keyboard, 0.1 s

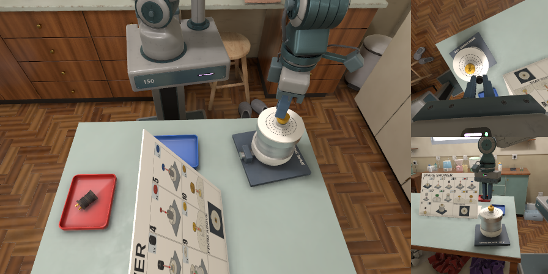R 169 415 394, 0 100 -1, -26 -1 -96, 15. Base. Camera 627, 1 80 61, 100 -1 0

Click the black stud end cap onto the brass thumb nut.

> d4 r3 w5 x15
